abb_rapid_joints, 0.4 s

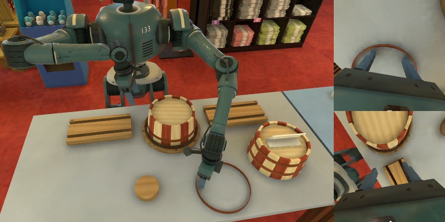R joints 109 27 -96 128 -78 72 25, 294 -16 195, 3 18 -98, 97 -24 -2, 70. L joints 85 25 -108 53 -81 72 -100, 600 225 18, 0 -1 -100, -80 60 0, 74. Torso joints 391. Base. Camera 1036 -8 830, -70 12 -70, 16 99 1
T_ROB_R: MoveAbsJ [109.0,26.5,-95.7,128.5,-78.2,72.1,25.1], vmax, fine, tool0;
T_ROB_R: g_MoveTo 69.9;
T_ROB_L: MoveAbsJ [85.5,24.8,-107.7,53.2,-80.8,71.8,-99.6], vmax, fine, tool0;
T_ROB_L: g_MoveTo 74.0;
Set_torso [390.7];
Set_base [0.0,0.0,0.0];

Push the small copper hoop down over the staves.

T_ROB_L: MoveAbsJ [86.8,26.0,-109.0,65.9,-83.6,70.0,-87.7], vmax, fine, tool0;
